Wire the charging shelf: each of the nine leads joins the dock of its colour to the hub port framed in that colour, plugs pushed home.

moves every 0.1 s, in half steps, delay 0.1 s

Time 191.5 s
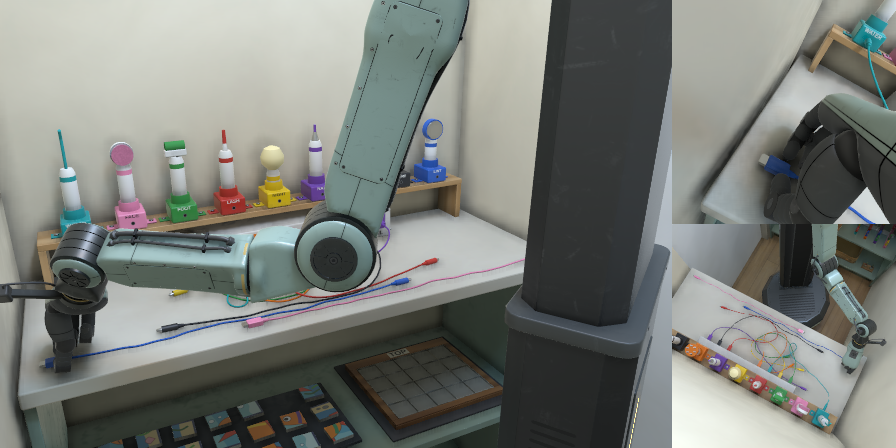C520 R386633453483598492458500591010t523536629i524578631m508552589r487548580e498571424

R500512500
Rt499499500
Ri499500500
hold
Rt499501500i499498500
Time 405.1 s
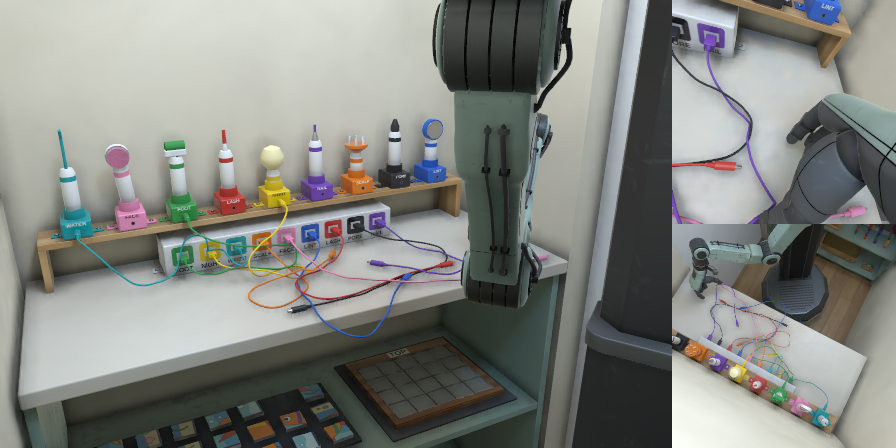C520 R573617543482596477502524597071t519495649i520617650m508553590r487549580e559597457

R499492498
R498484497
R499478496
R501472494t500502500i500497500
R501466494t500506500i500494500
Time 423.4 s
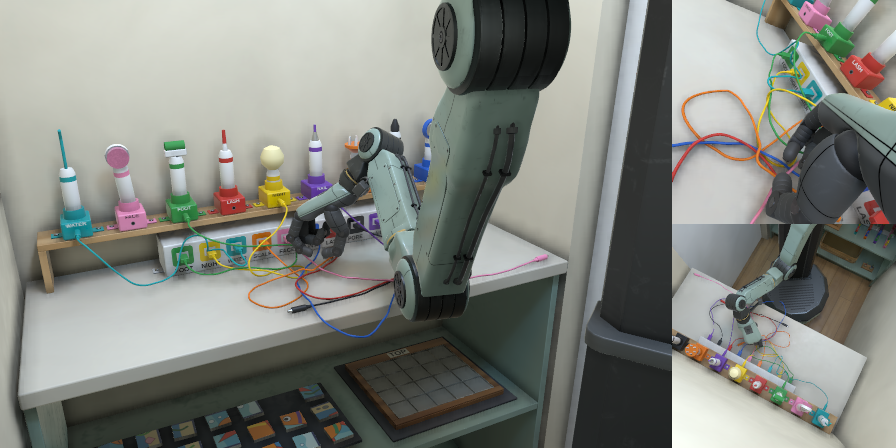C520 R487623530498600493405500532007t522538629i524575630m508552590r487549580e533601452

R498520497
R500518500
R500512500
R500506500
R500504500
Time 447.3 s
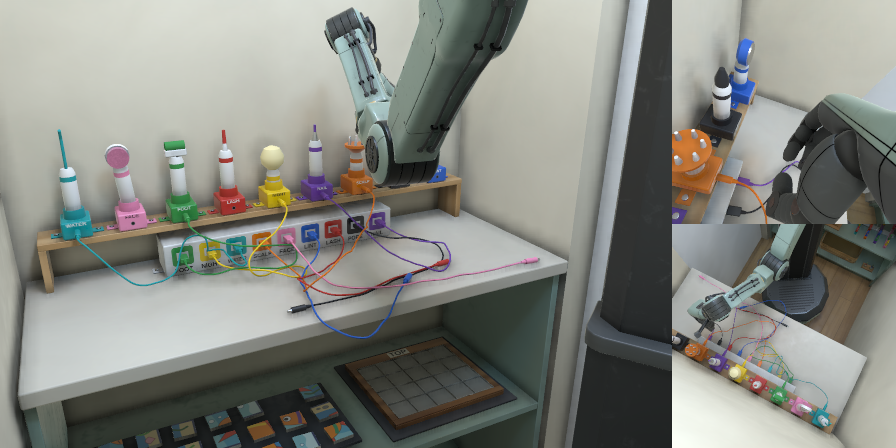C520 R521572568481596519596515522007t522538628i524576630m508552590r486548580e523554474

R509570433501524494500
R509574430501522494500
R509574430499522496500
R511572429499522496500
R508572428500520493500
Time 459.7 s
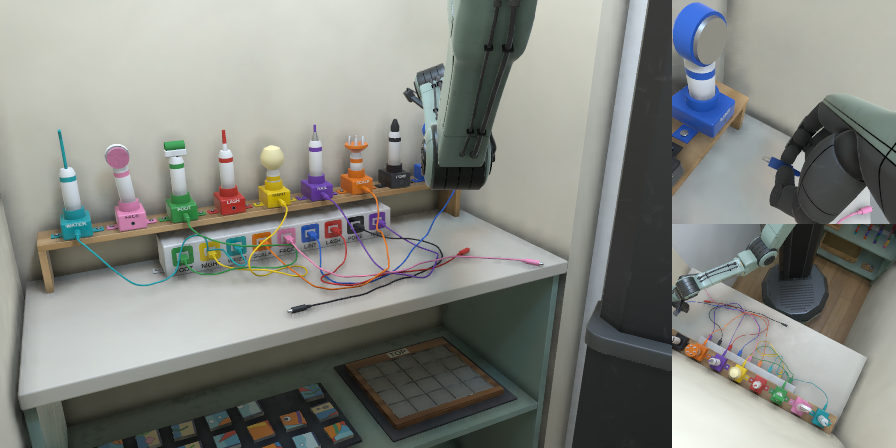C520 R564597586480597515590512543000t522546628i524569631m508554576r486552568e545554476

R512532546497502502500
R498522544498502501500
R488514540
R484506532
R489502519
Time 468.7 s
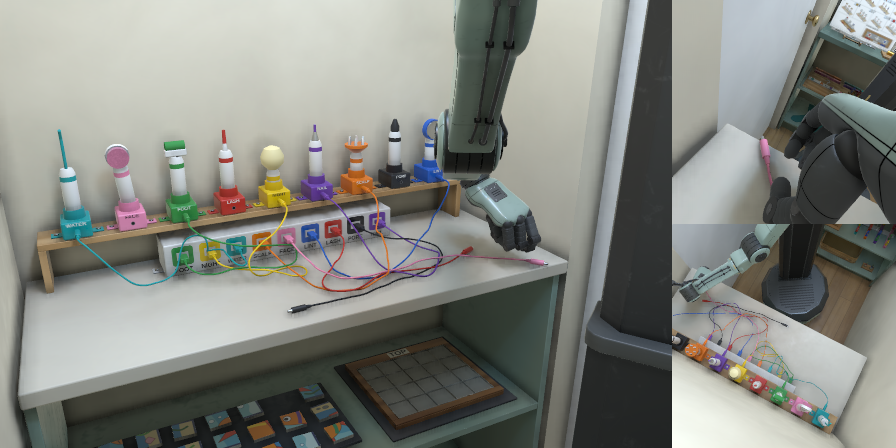C520 R593624545524596513548500412015t522532629i523580631m508553589r486549580e550550480

R500526503
R500518500
R499514498
R500510500
R500508500
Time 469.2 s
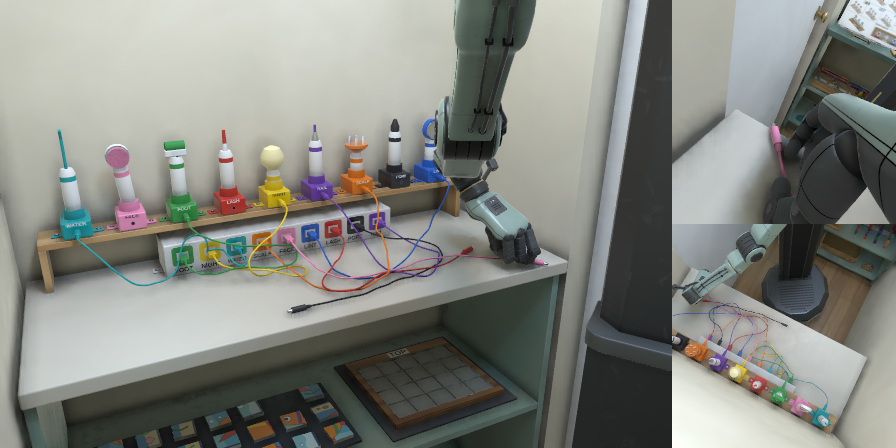C520 R594632546523596514551500414015t522532629i523580631m508553589r486549580e550546484

R500508500
hold
hold
hold
Rt500503500i500497500
Rt500505500i500495500
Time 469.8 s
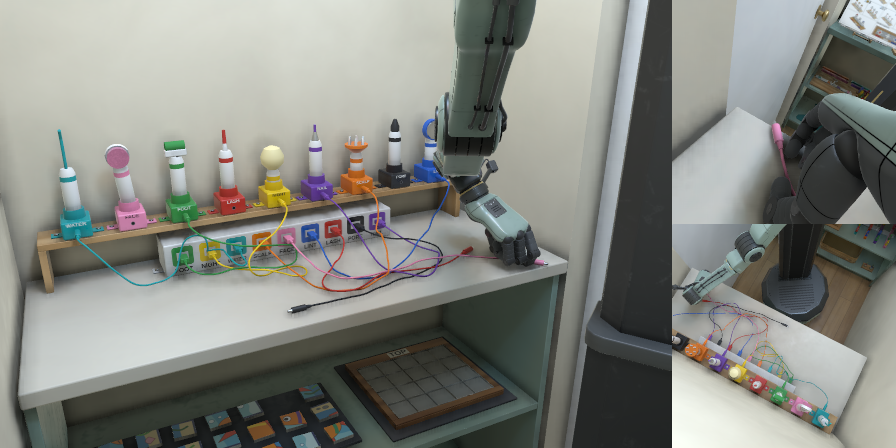C520 R594633547523596514551500414015t522533628i523580630m508553589r486549580e550545485

hold
Ri500495500
Ri501495500
hold
Rt500502501i501495501
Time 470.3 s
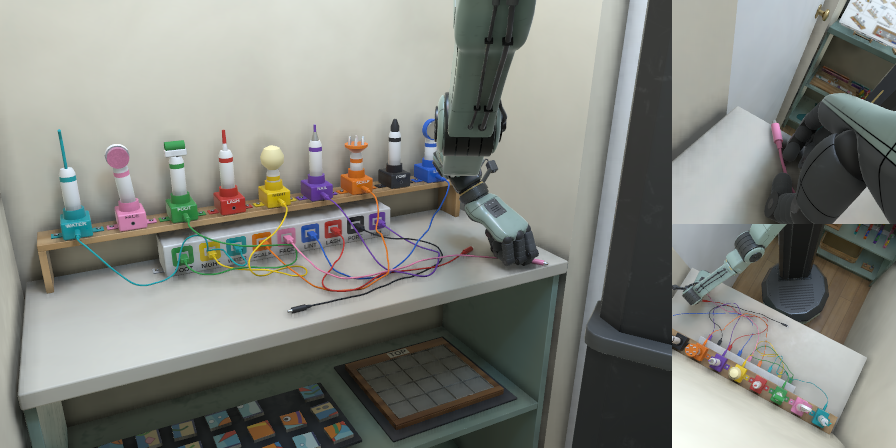C520 R594633547523596514551500414007t522537628i524573630m508553589r486549580e550545485

Rt500503501i500496501
Ri500495500
Rt500503500i500495500
Rt500504500i501495500
Ri501495500
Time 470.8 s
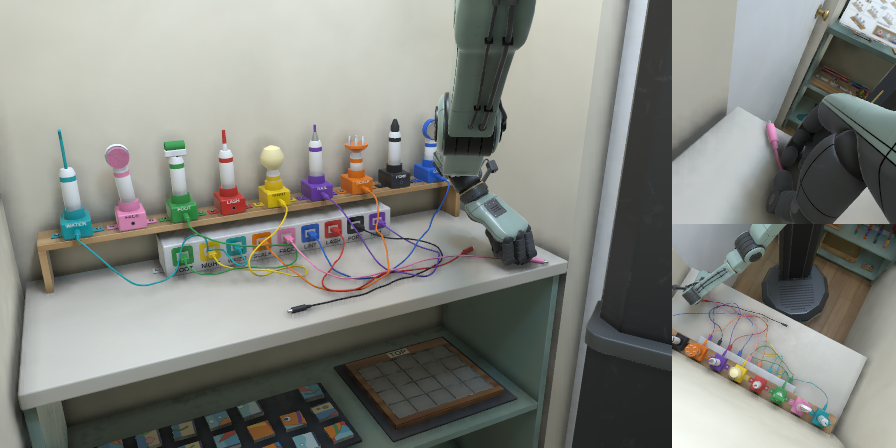C520 R594633547523596514551500414000t523540628i525567631m508553589r486549580e550545485

Rt500504500i501495499
Rt499504501i500495499
hold
Rt499504501
Rt500503498i501495497
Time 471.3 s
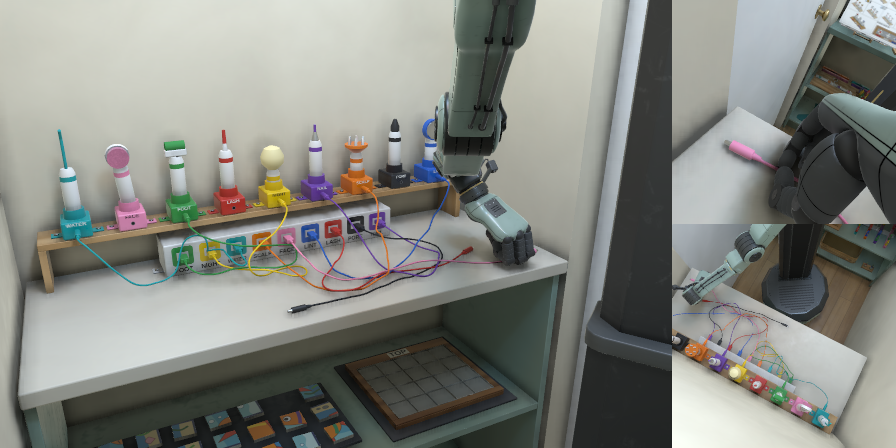C520 R594633547523596514551500414000t522545629i525561631m508553589r486549580e550545485

Rt502513493i503486491m500500497r500500497
Rt503522486i505479483m500500496r500500496
Rt504525484i506477481
R500500497m500500496r500500497
R500492497m500500496r500500497
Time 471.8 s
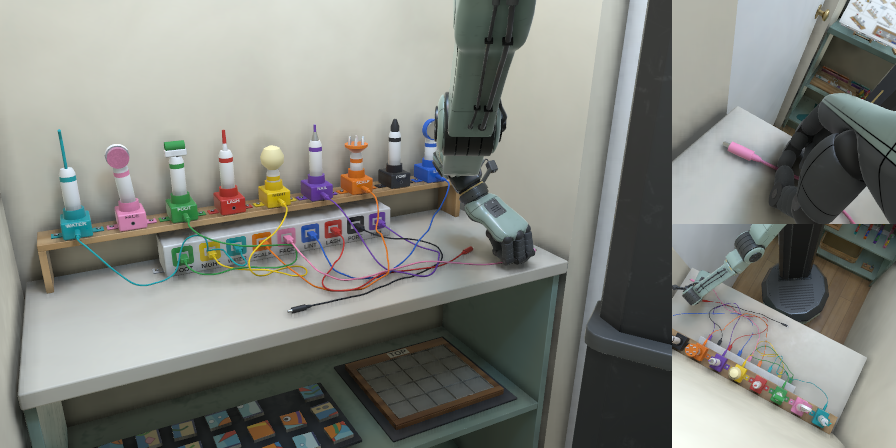C520 R594633547523596514551500414000t523546628i525561631m508553586r486549576e550545485

R494488499m500500496r500500497
R484490499t503521487i505479484m500500496r500501497
R476496501t502517490i504483487m500500496r500501497
R474498502t502514493i503486490r500501497
R472500499t502512494i503487491m500500497r500501497
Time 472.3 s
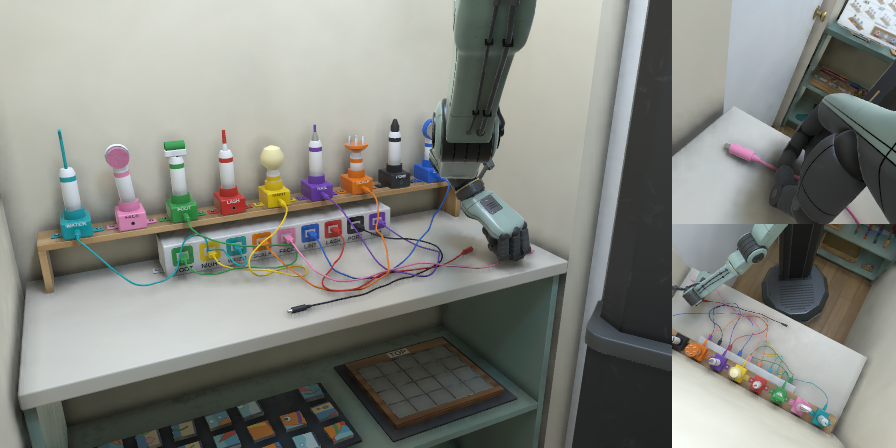C520 R591632547523596514551500414000t523546628i525561631m508553579r486550572e549547483

R467502490m500501497r500501497
R465502484
R464502482m500501499r500501498
R464504482r500501499
R465504484
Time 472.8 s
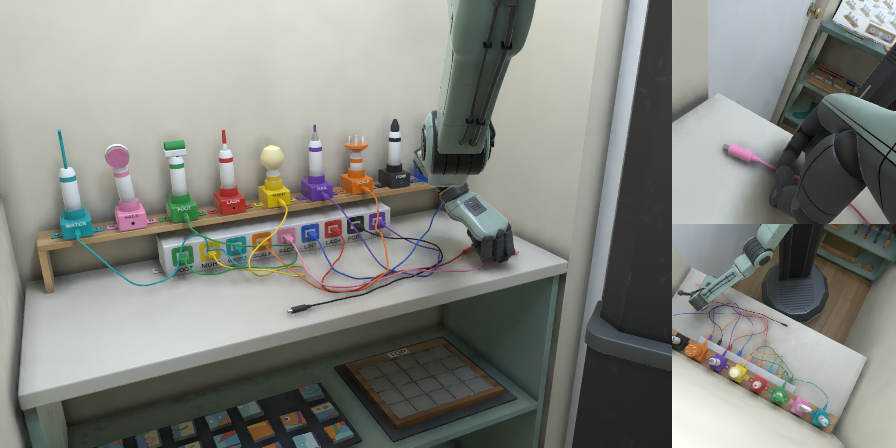C520 R583632545523596514551500414000t523546629i525561631m508554575r486551568e544552479

R471502489t501510494i502490492m500500501r500500501
Rt500501498i500502497m500501504r500498505
Rt500490500i498515499m500499507r500499506
Rt499485502i496519500m500497510r500497509
Ri497517501m499499509r500498508
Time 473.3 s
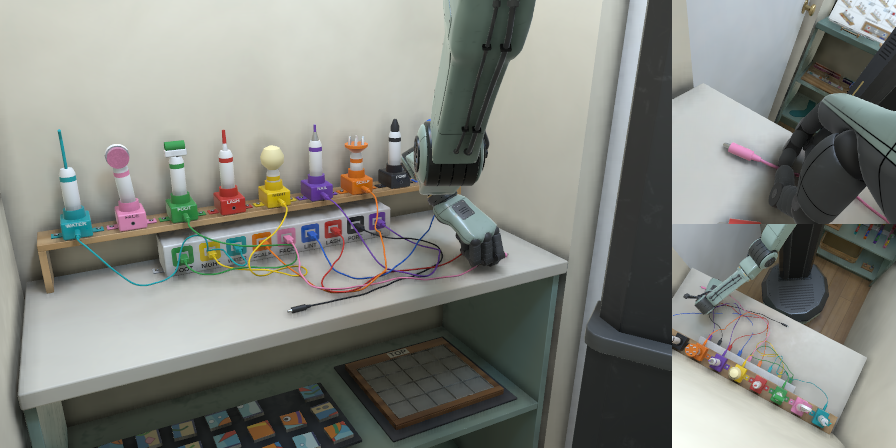C520 R576632542523596514551500414000t523545627i525565629m508554579r486550571e542555476

Rt500493500i499508500m499500507r500499506
Rt500498499
Rt500500499
Rt500497500i500503500
R502496499t500493500i499506500
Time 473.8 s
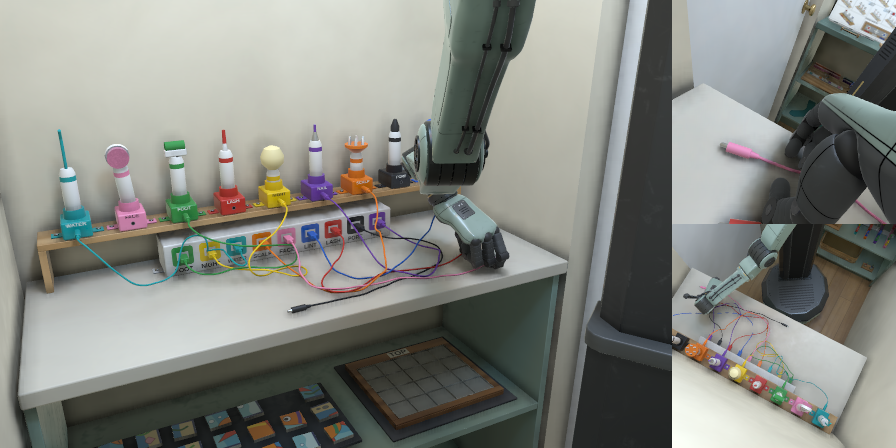C520 R576632542523596514551500414016t522531629i523582630m508552589r486549580e542555476

R503492500t499490502i498509502
R503492500t496491506i498509507
R504490499t498495505
R504488499t498497503
R506486501t499498502
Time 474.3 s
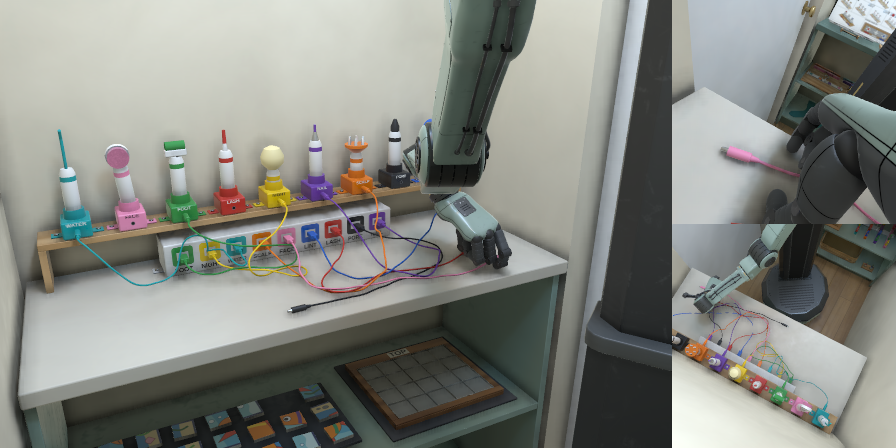C520 R577630542523596514551500414033t520520634i521593636m507553590r486549580e542555475

R507482500
R509478498t501500501
R510476500t502500500
R510474500
R510474500
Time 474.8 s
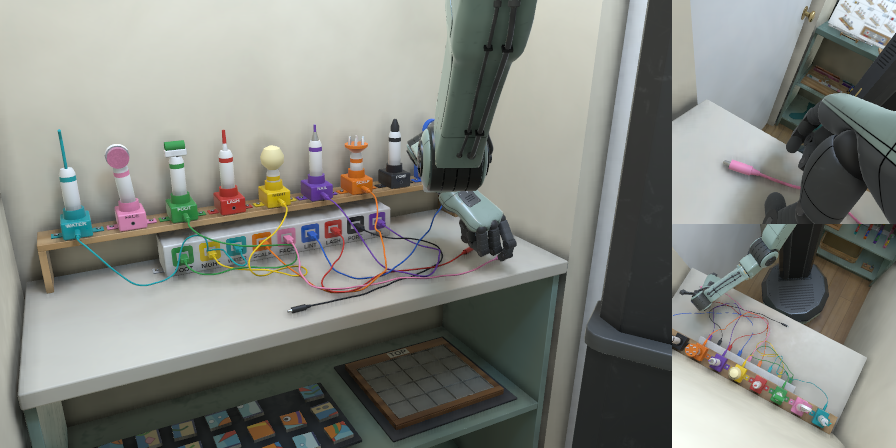C520 R579625542523596514551500414035t520519636i521594637m507553590r486549580e543556474

R507480500
hold
R500498500
hold
hold
R516512518498494501500t501504494i501497494
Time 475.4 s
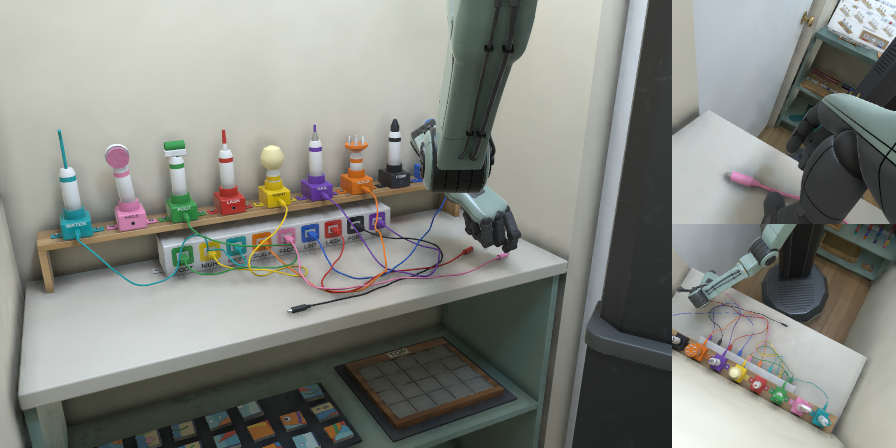C520 R580621542523596514551500414035t521519635i521594637m507553590r486549580e544557473

R531524534497486502500t501507493i501494493
R532528531498484504500t501510495i501491495
R521528521500486503500t501510498i502490498
R511526511500490503500i501490500
R505522504i501495500
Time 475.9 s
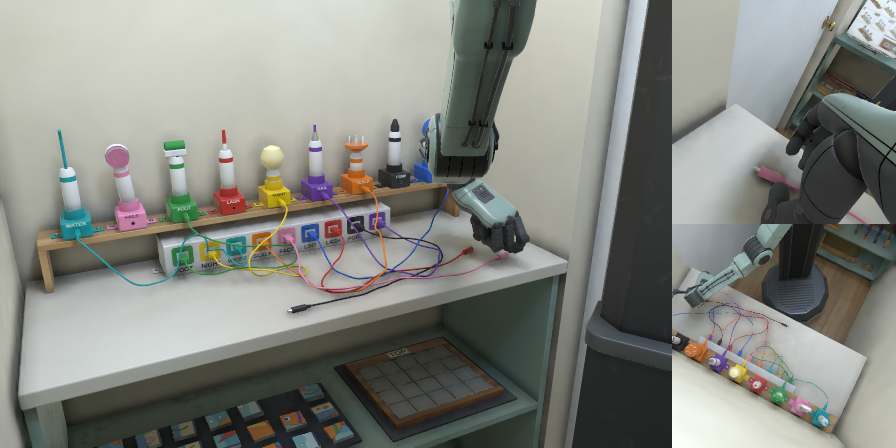C520 R586627548520597514560500420020t522529629i523584631m507553590r486549580e546552479

R501520502t500503500i500495500
R500518500t500504500i500499500
R500514500t500502498i501493497m500500499r500500499
R500510500t500498500i500498500m501500500r500500501
R500510500t500500501r500500501
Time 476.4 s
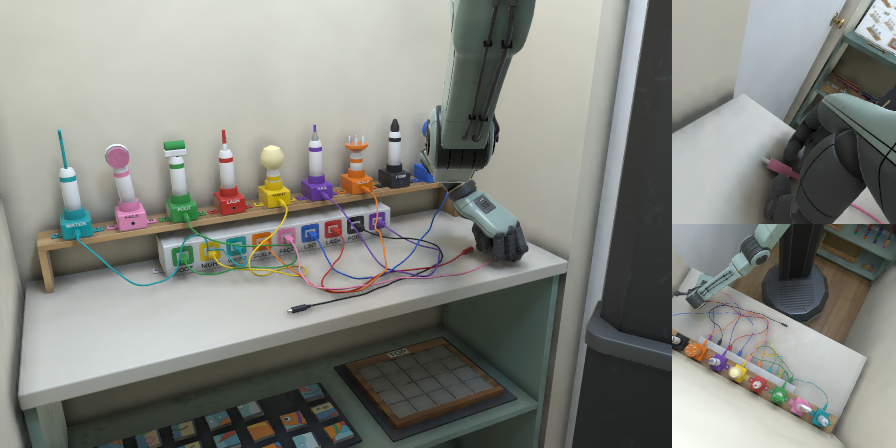C520 R587632549519597515561500421010t522536628i524576630m508552589r486549579e547549481

R500510500t500502500i500498500r501500500
Rt501512496i502489495m500500497r500500497
Rt501514495i502487494m500499496r500500496
Rt499499502i499504502m499500501r500500501
Rt500497502i500501502r500500502
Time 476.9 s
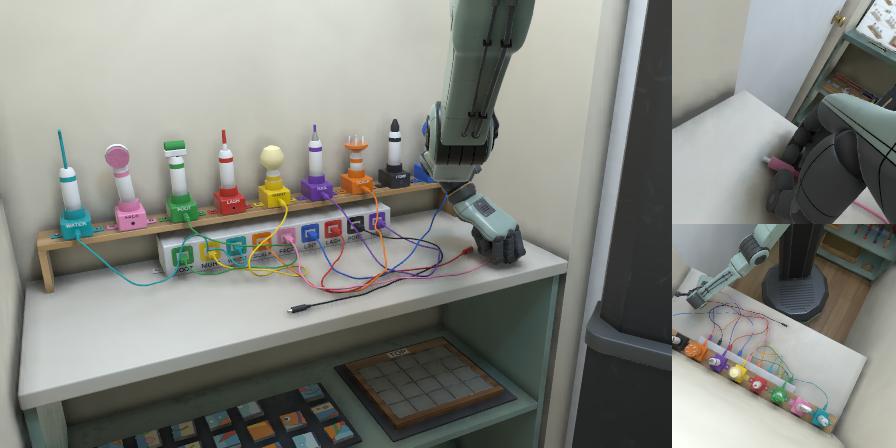C520 R587634549519597515561500421000t523542626i525568627m508552587r487549577e547548483

Rt501507498i501491497m500501500r500500499
R499502498t501509496m500500496r500500496
R500494500t501511496i502489496
R500486500m500500496r500500497
R500478500t501511496i502489495m500500496r500501497
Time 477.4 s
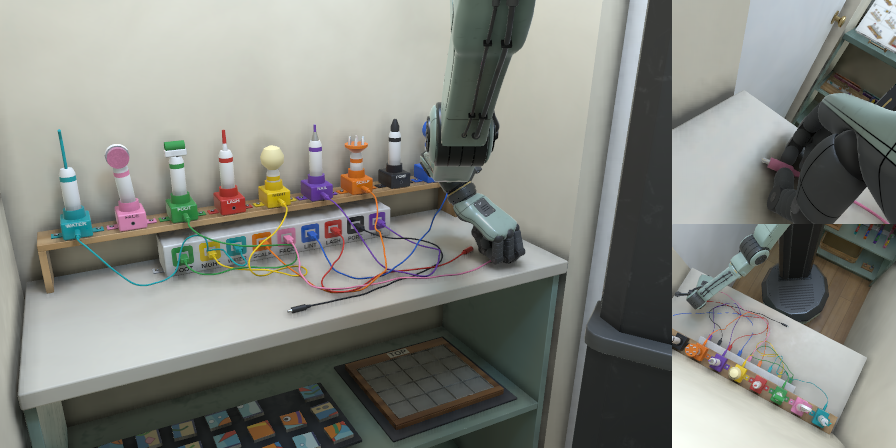C520 R587634549519597515561500421000t523543626i525567629m508552585r487549576e547549482

R499472498m500500496r500500497
R500464497i502490495m500500496r500501497
R502456496t501512495i502489494m500500496r500501497
R504454495r500501497
R502458493t502514493i503486492m500501497r500501497
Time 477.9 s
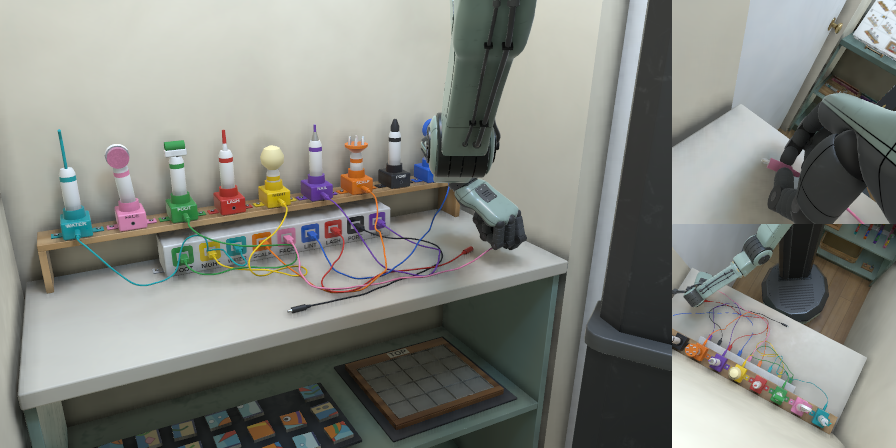C520 R587624549519597515561500421000t522543627i525566630m508553579r487550571e547552478

R502474496t502515492i503485491
Rt502517491i503483490r500501499
hold
Rt502514494i502486493m500501499r499501499
Rt502511495i501489494
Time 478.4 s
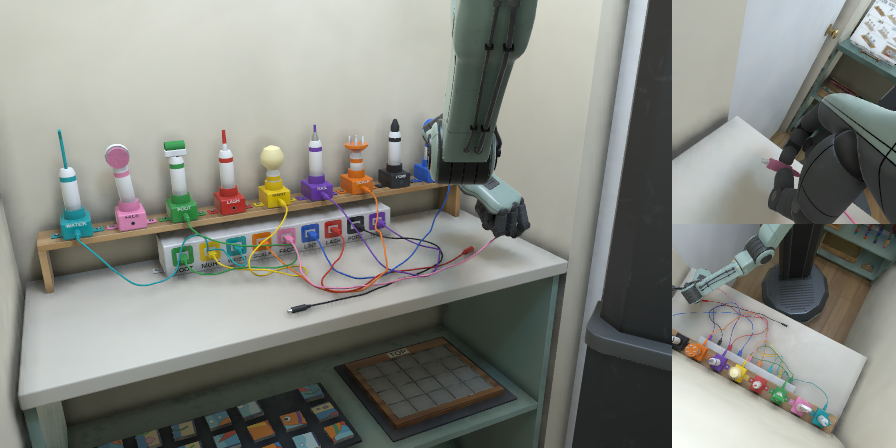C520 R587619548519597515561500421000t522543628i526566630m508554576r487551568e547554476

hold
hold
hold
hold
hold
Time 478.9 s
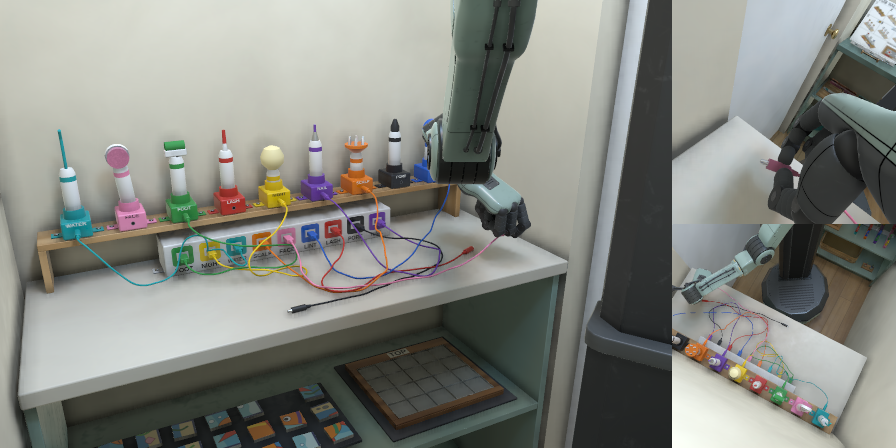C520 R587619548519597515561500421000t522543628i527566631m508555575r486552567e547554476

hold
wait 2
R486494501500496497500
R467488503500490497500
R447482503502486496500
R434476503502482493500
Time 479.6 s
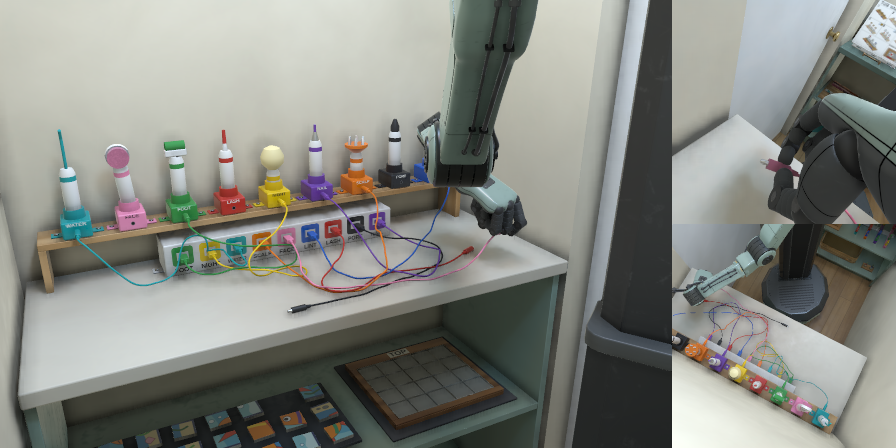C520 R584618548519597516564500423000t522543628i527566631m508555575r486552567e545555475

R424472500502478493500t503513493i500488492
R418470502504474495500t503516492i500485491
R416470499505474494500t504518490i502483489
R414470496506476495500t504520488i503481487
R412472494508476497500t504522486i503479485
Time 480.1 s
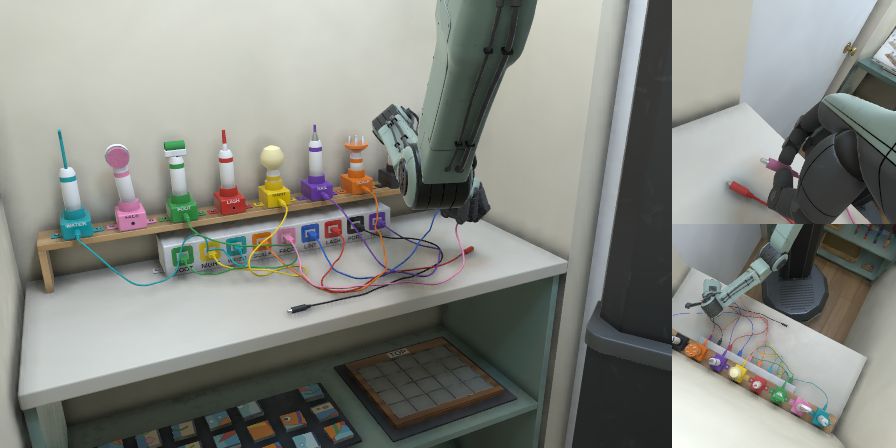C520 R563610549521595523579497439000t523543628i527566631m508555575r486552567e534562466

R416474492506476495500t504524485i505477484
R416476489506476495500
R415474487506476498500
R415478485506476501500
R414480483506476501500
